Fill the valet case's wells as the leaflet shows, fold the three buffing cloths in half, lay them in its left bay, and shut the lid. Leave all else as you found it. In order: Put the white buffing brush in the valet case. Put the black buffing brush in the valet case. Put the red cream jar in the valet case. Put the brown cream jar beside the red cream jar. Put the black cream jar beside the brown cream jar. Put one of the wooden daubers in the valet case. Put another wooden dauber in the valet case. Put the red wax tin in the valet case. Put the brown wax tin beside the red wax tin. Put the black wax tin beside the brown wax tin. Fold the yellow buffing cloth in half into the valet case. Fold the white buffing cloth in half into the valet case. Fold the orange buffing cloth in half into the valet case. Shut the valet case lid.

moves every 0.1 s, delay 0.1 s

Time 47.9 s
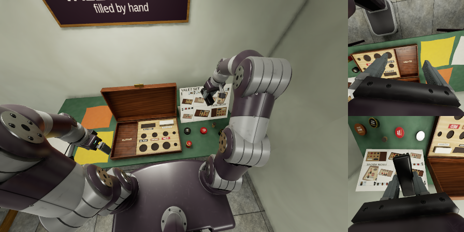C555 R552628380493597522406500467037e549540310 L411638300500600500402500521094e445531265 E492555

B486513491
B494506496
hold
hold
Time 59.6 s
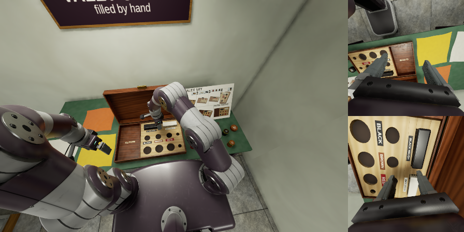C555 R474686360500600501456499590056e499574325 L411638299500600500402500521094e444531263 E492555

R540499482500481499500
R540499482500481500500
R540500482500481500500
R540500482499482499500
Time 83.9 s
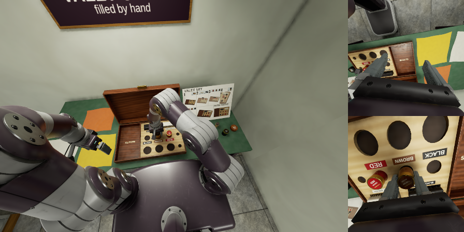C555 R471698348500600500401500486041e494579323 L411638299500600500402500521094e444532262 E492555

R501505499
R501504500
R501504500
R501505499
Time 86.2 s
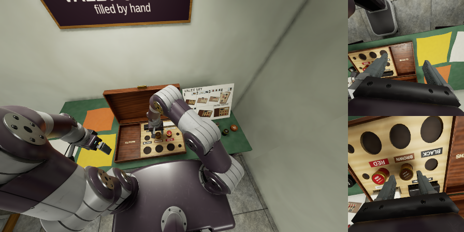C555 R472691348500600500401500486056e496573321 L411638299500600500402500521094e445532262 E492555

R533486502500502500500
R541494503500503500500
R545498503500503500500
R547500503500503499500
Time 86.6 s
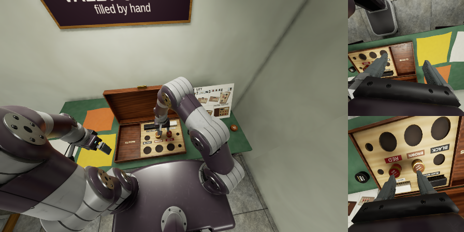C555 R484684349499600500401499489056e505565322 L411638299500600500402500521094e444532262 E492555

R547500503500502499503
R547500503500502499500
R547500503500503499500
R547500502500503499500
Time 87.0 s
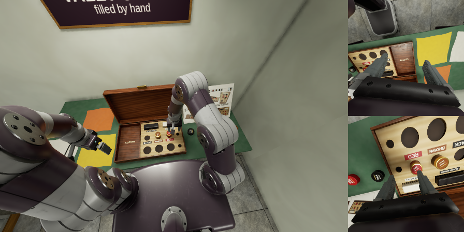C555 R500684350499600500400499492059e516562325 L411638299500600500402500521094e444532262 E492555

R547500503500502500500
R547500503500502500500
R547500503500503499500
R547500503500503499500
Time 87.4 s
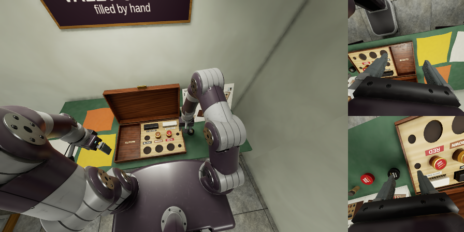C555 R522684352499600500400499496059e529561328 L411638299500600500402500521094e444532262 E492555

R547500503500503499500
R547500503
R547500503500502499500
R547500502500503499500
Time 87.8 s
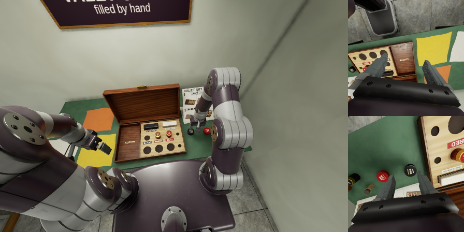C555 R541684353499600500400499500059e542561329 L411638299500600500402500521094e444532262 E492555

R547500502500503499500
R547500503500503499500
R547500503500503499500
R546500504
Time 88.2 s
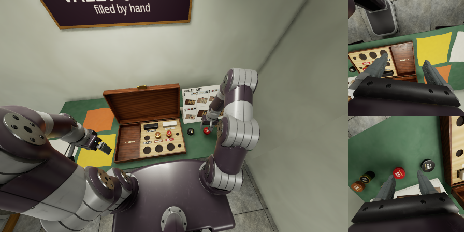C555 R560684354499600500400499504059e556562329 L411638299500600500402500521094e444532262 E492555

R546500503500502499500
R547499503500503499500
R547499503500503499503
R546500503500503499500
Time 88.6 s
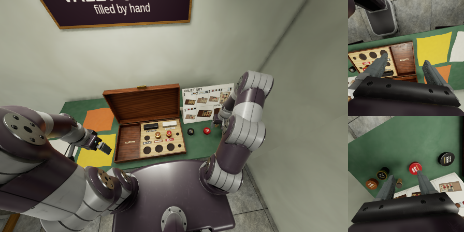C555 R579684356499600500400499508059e568564327 L411638299500600500402500521094e444532262 E492555

R546501503
R541505503500502499500
R534511502500502499500
R522518501
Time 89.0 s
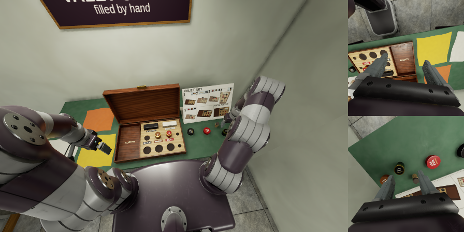C555 R598685357498600499401498511062e578569326 L411638299500600500402500521094e444532262 E492555

R510524501
R502523500
R500518500501500499500
R499509500
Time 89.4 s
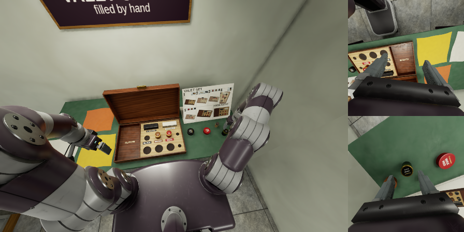C555 R603694358499600499401499512062e583577328 L411638299500600500402500521094e444532262 E492555

R499503499
hold
hold
hold
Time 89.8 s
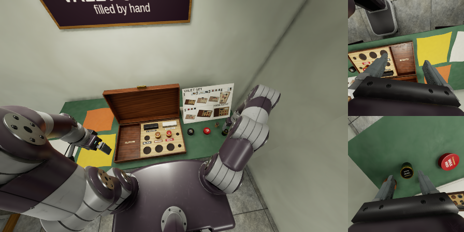C555 R603697358499600500401499512062e583579329 L411638299500600500402500521094e444532262 E492555

hold
hold
R498498499
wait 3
R499503499
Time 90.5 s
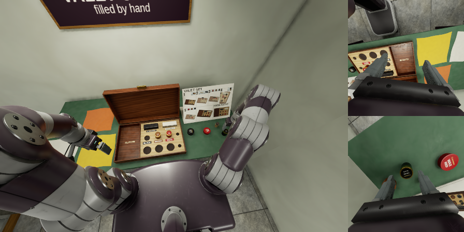C555 R603697358499600500401499512062e583579329 L411638299500600500402500521094e444532262 E492555

R499508500
R499513500
R499516499
R498517500
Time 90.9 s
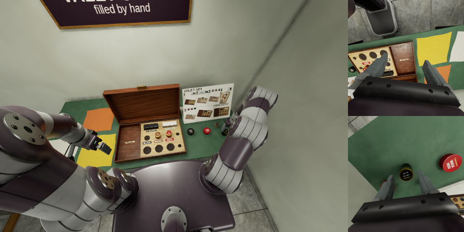C555 R603700358499600500401499512062e584582330 L411638299500600500402500521094e444532262 E492555

R498517500500500499500
R498514500
R499510500
R499505499
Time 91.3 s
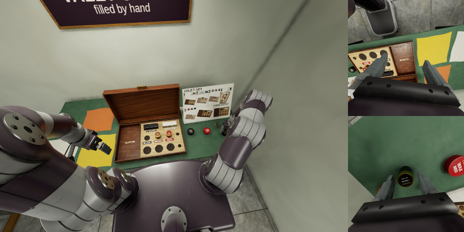C555 R602708358500600499401500512062e584588331 L411638299500600500402500521094e444532262 E492555

hold
hold
R500498499501500500495
hold
R500499499500500500495
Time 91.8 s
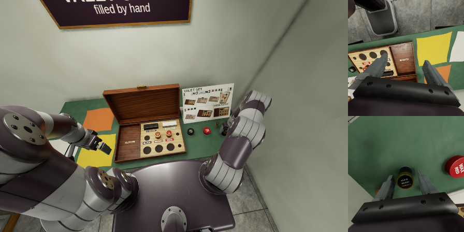C555 R602709358500600500401500512058e584589332 L411638299500600500402500521094e444532262 E492555

hold
R499499500500501500495
hold
R499499499500500500495
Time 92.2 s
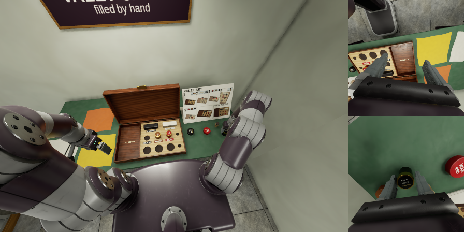C555 R602709358500600500401500512048e584589332 L411638299500600500402500521094e444532262 E492555

hold
R500499499500500500495
hold
R500499499500500500495
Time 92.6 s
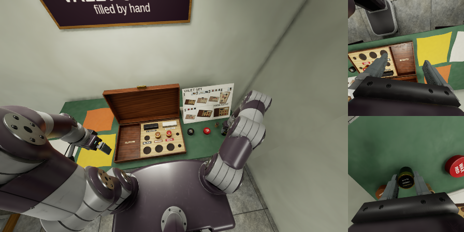C555 R602709358500600500401500513041e584589332 L411638299500600500402500521094e444532262 E492555

hold
R499499499500500500495
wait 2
R500492499
R500485499
R499477499
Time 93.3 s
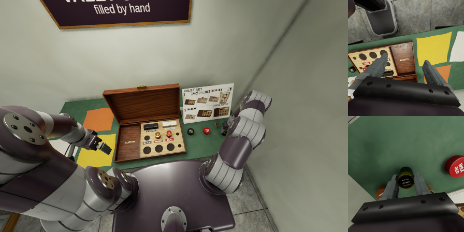C555 R602708358500600500401500513041e584589332 L411638299500600500402500521094e444532262 E492555

R498471498
R498463499
R497459499
R491463498500499500500
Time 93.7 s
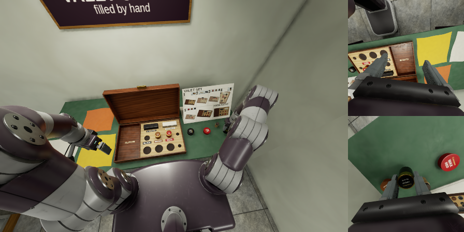C555 R602697358500600500401500513041e582579329 L411638299500600500402500521094e444532262 E492555

R483470497
R473480496500499500500
R465489496500498500500
R458496496
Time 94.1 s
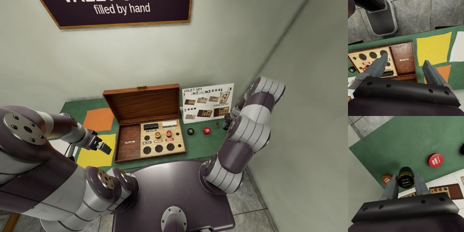C555 R596684358501600500401500512041e576567326 L411638299500600500402500521094e444532262 E492555

R455499495500498501500
R454499495500497501500
R454499495
R454500495500498501500
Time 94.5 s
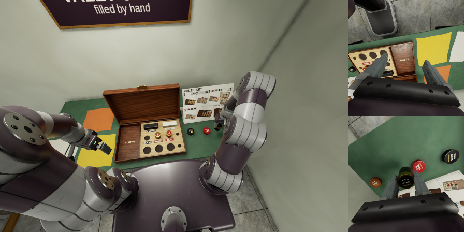C555 R578683356501600500400501508041e566563327 L411638299500600500402500521094e444532262 E492555

R454500495500498501500e473495507 Le500501500
R454499495500497501500
R455500495
R455500495500498501500
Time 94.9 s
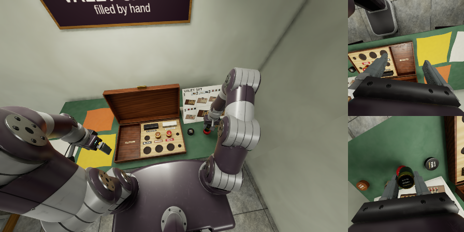C555 R559684354501600500400501505041e554561329 L411638299500600500402500521094e444532262 E492555

R454500495500497501500
R454500495
R454499495500498501500
R454499495500498501500
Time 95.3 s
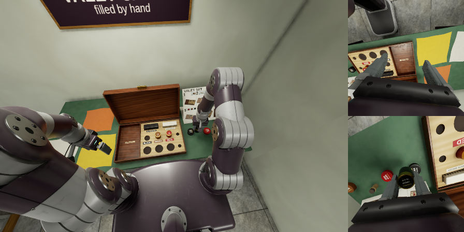C555 R543684353501600500400501502041e541560329 L411638299500600500402500521094e444532262 E492555

R454500495500497501500
R454500495
R454499496500498501500
R454499496500498501500
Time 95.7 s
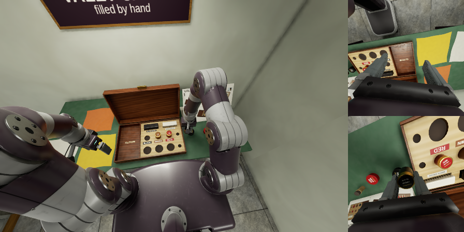C555 R521684351501600500400501499041e527561327 L411638299500600500402500521094e444532262 E492555

R454500495500497501500
R454500495
R454499495500498501500
R455499495500498501500
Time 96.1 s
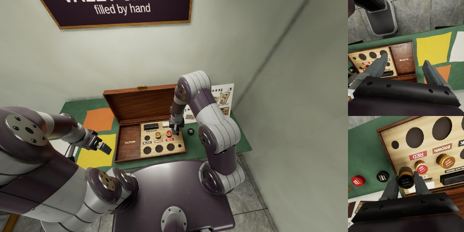C555 R502684349501600500400501495041e515562324 L411638299500600500402500521094e444532262 E492555

R455499495500497501500
R455500495
R454500495500498501500
R454499496500497501500
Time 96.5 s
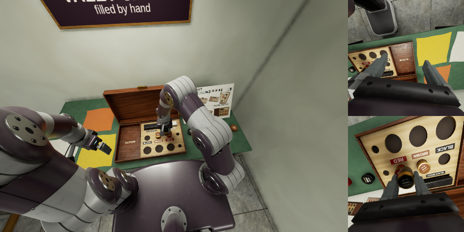C555 R484684347501600500400501492041e504565320 L411638299500600500402500521094e444532262 E492555

R455499495
R455499495500498501500
R456501495500498501500
R459504496500497501500
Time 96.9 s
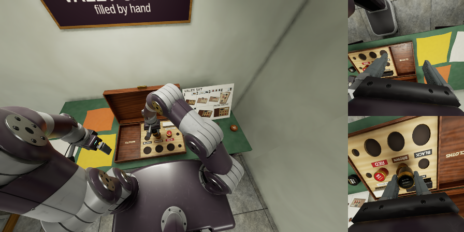C555 R465684345501600500401501489041e494570317 L411638299500600500402500521094e445532262 E492555

R465508496
R477515497
R490521499
R498521500
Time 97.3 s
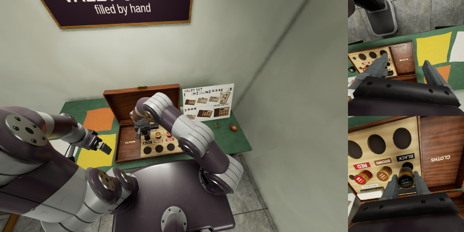C555 R450688344501600500401501486041e487578315 L411638299500600500402500521094e445532262 E492555

R500516500
R501508500
hold
hold
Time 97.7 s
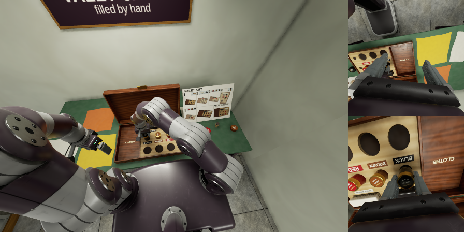C555 R450695344501600500401501486041e485584316 L411638299500600500402500521094e445532262 E492555

hold
hold
hold
R502499499
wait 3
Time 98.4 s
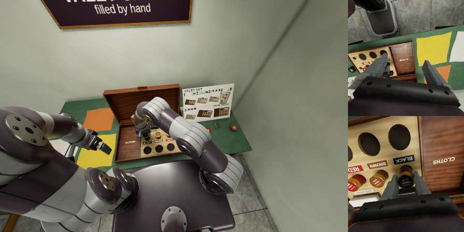C555 R450695344500600500401500486041e485584316 L411638299500600500402500521094e445532262 E492555

R501500500
R501502501
R501503502501499501500
R501504501
R501504499
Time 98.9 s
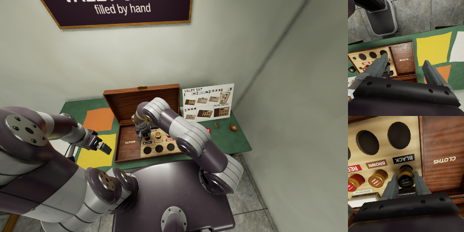C555 R450696345500600501401500486041e485585317 L411638299500600500402500521094e445532262 E492555

R501504499
R501505499
R501505499
R501504499
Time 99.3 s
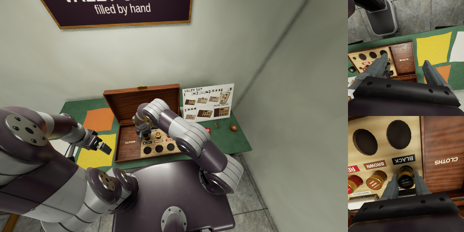C555 R450699345500600501401500485041e484587317 L411638299500600500402500521094e445532262 E492555

R501504500
R501504500
R501505499
R501505499
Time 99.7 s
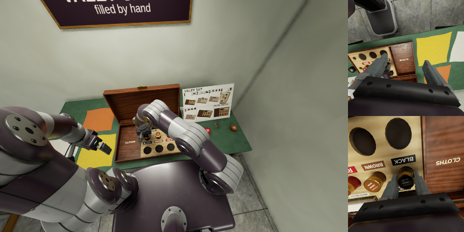C555 R450701345500600501401500485041e484589317 L411638299500600500402500521094e445532262 E492555

R501504499
R501499499
hold
hold
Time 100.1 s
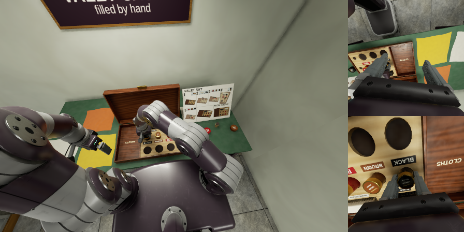C555 R450702345500600501401500485041e484590318 L411638299500600500402500521094e445532262 E492555

hold
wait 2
R501499500500500500515
hold
hold
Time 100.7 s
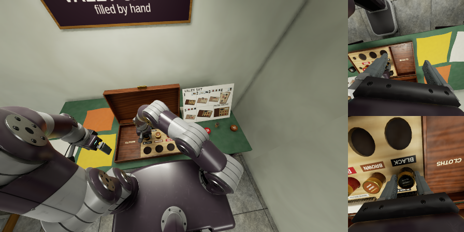C555 R450702345500600501401500486056e484590318 L411638299500600500402500521094e445532262 E492555

R500499499
R500498499
R501493499
R501487499
